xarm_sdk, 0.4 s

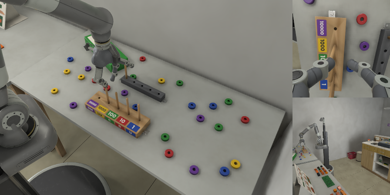R 457 14 161, -2 -1 -100, 97 25 -2, 24, tips 0 -25 176, 30 124 157, 0 22 178, -30 124 157. Base. Camera 94 -692 880, 43 53 -73, 77 -64 -2
arm.set_servo_cartesian([456.6, 14.4, 160.7, -178.8, 0.2, 104.7])
arm.set_gripper_position(133)
arm.move_thumb(0.0, -24.9, 175.9)
arm.move_index(30.3, 124.4, 157.3)
arm.move_middle(0.0, 22.3, 178.0)
arm.move_ring(-30.3, 124.4, 157.3)
base.move(0.0, 0.0, 0.0)

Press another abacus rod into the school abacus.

arm.set_servo_cartesian([485.8, 30.6, 181.0, -181.1, 0.0, 104.8])
arm.set_gripper_position(142)
arm.move_thumb(0.0, -25.9, 176.8)
arm.move_index(30.3, 124.7, 157.5)
arm.move_middle(0.0, 22.5, 178.0)
arm.move_ring(-30.3, 124.7, 157.5)
base.move(0.1, 0.0, 0.0)
